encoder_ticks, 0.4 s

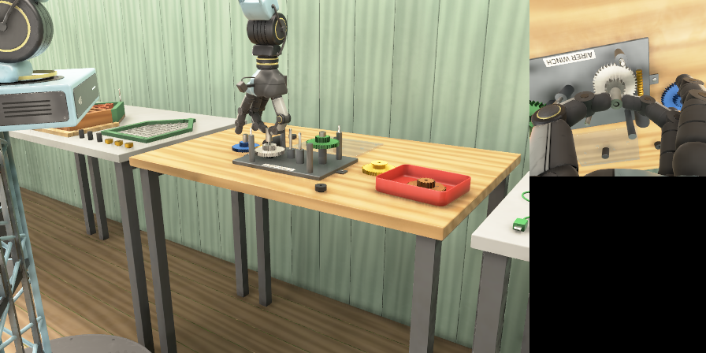R joints -2 42 25 113 -28 31 -72, 609 236 85, -2 3 -100, -47 88 4, 12, tips 0 -21 158, 30 96 176, 0 14 160, -30 96 176. Torso joints 544. Base. Camera 354 -1092 387, 17 94 -30, 98 -19 -3
2020,2524,2329,3339,1731,2400,1226,12,0,-21,158,30,96,176,0,14,160,-30,96,176,544,0,0,2048

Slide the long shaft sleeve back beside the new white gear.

2015,2534,2322,3339,1724,2388,1231,0,0,-17,156,30,96,176,0,8,157,-30,96,176,544,0,0,2048
